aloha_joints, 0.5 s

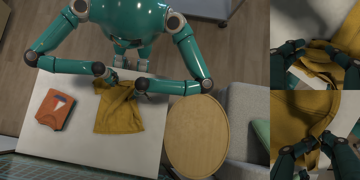R joints 102 57 -84 132 -99 64 91, 337 -41 37, -4 26 -96, -99 -14 0, 0, tips 0 -2 143, 12 5 149, -12 2 147. L joints 88 58 -63 125 -98 92 44, 391 123 47, -1 -1 -100, 75 -66 0, 40, tips 0 29 145, 12 -28 147, -12 -28 147. Torso joints 405. Base. Camera 615 136 1179, -20 -4 -98, -17 99 -1
[1.533, 1.015, -1.100, 2.188, -1.712, 1.612, 0.769, 0.31, 0.000, 0.029, 0.145, 0.012, -0.028, 0.147, -0.012, -0.028, 0.147, 1.789, 0.999, -1.471, 2.311, -1.727, 1.110, 1.583, 0.00, 0.000, -0.002, 0.143, 0.012, 0.005, 0.149, -0.012, 0.002, 0.147, 0.405, 0.000, 0.000, 0.000]

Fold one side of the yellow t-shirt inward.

[1.496, 0.973, -1.155, 2.175, -1.804, 1.591, 0.711, 0.31, 0.000, 0.029, 0.145, 0.012, -0.027, 0.147, -0.012, -0.028, 0.147, 1.788, 1.000, -1.471, 2.310, -1.726, 1.109, 1.582, 0.00, 0.000, 0.023, 0.125, 0.012, -0.024, 0.130, -0.012, -0.025, 0.131, 0.405, 0.000, 0.000, 0.000]
